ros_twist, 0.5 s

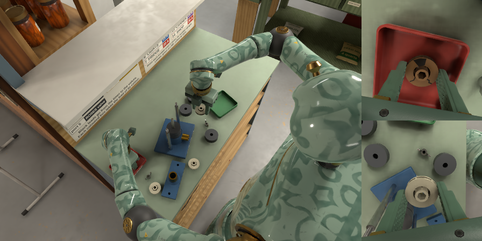R 444 -134 166, 0 0 -100, -99 -17 0, 45. L 564 184 19, 0 0 -100, -100 -9 0, 45. Base. Camera 126 295 942, 38 -37 -85, -76 -65 -5

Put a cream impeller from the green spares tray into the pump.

right_twist: {linear: {x: 0.089, y: 0.166, z: 0.076}, angular: {x: 0.01, y: 0.00, z: 0.41}}
right_gripper: {position: 0.035}
left_twist: {linear: {x: 0.000, y: 0.000, z: 0.000}, angular: {x: 0.00, y: 0.00, z: 0.00}}
left_gripper: {position: 0.035}
cmd_vel: {linear: {x: 0.000, y: 0.000}, angular: {z: 0.000}}
